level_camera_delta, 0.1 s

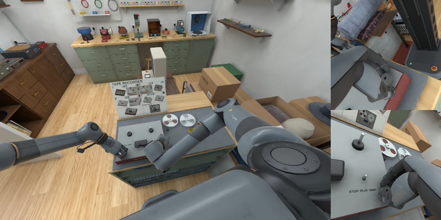R -25 667 288, 0 100 1, 41 -1 91, 12, tips 18 32 122, 24 57 123, 6 65 125, -14 43 56. L -280 670 232, 0 100 0, -94 0 33, 35, tips 17 -21 124, 26 -73 125, 6 -72 124, -15 -72 121. Base. Head -19 49. Camera 753, 0 75 66, 100 0 0

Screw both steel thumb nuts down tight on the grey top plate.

R503500498499499500488t501502500m500497499r500500500 L501499499500500500500t500500500i500500500m500500500r500500500 B500500500
